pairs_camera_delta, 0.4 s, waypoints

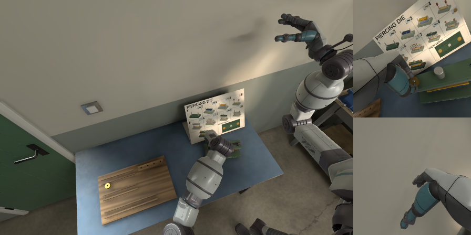R 426 -361 723, -91 -33 25, 41 -80 45, 119, tips 21 -14 152, 30 130 154, 6 130 155. L 209 166 1114, 3 55 83, 31 79 -53, 12, tips 21 -33 153, 23 -78 154, 9 -54 81. Base. Camera 1156, -3 -55 -83

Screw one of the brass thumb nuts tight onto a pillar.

R: position x=+0 y=+0 z=+0 thumb thumb_x=+0 thumb_y=+0 thumb_z=+0 index index_x=+0 index_y=+0 index_z=+0 middle middle_x=+0 middle_y=+0 middle_z=+0 | L: position x=+0 y=-1 z=+1 rotation rx=+0.4 ry=+7.4 rz=+10.7 grip=-12 thumb thumb_x=+3 thumb_y=-27 thumb_z=-8 index index_x=+4 index_y=+24 index_z=-9 middle middle_x=+0 middle_y=-2 middle_z=-3 | base forward=+0 left=+0 turn_left=+0.0
